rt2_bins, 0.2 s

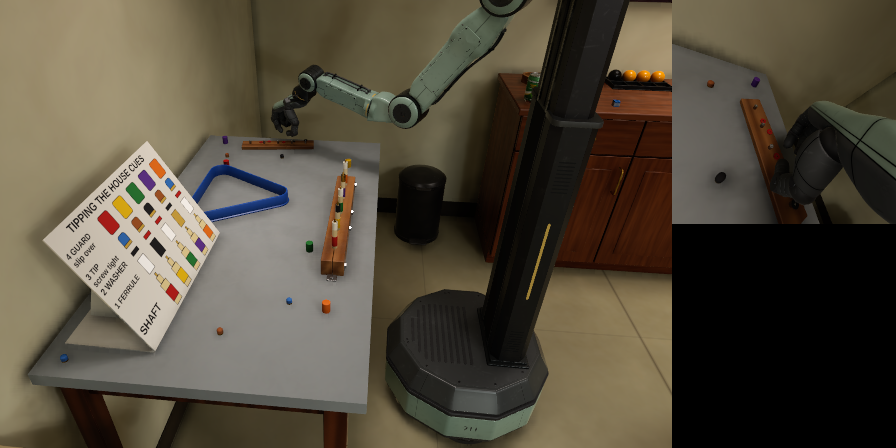R 705 -303 52, 2 -2 -100, 76 -64 3, 11, tips 22 35 129, 24 77 131, 8 53 89, -13 48 79. Base. Camera 345 1323 767, 9 -83 -55, -99 -11 1

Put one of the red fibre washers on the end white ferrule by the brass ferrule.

0 133 118 122 129 128 126 229 128 128 128 128 128 128 128 128 128 128 128 128 128 128 128
